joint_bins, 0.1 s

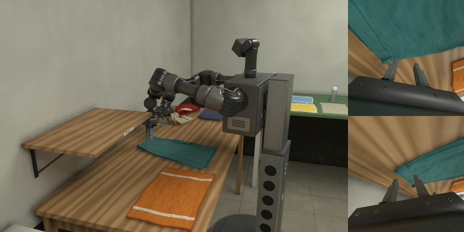R joints 90 13 -100 66 -50 19 67, 651 -12 94, 7 54 -84, -99 13 0, 41. L joints 107 7 -130 77 -70 22 35, 587 197 89, -6 23 -97, -85 51 17, 41. Torso joints 693. Base. Camera -387 1579 765, 48 -82 -31, -87 -50 -2

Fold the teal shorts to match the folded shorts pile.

126 121 126 118 129 130 126 96 124 125 128 117 128 127 135 102 128 128 128 128
